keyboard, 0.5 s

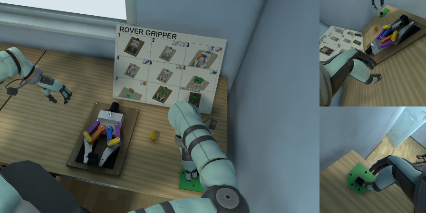R 135 713 324, 26 95 16, -12 20 -97, 32, tips 13 17 104, 18 62 105, 3 61 105. L -340 679 561, 0 100 0, -100 0 -7, 24, tips 12 -21 104, 18 -58 105, 3 -57 105. Base. Camera 785, 3 78 63, 100 -4 0

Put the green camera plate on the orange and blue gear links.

R> d13 f35 w9 k11 e3 l5 x1 L> w1
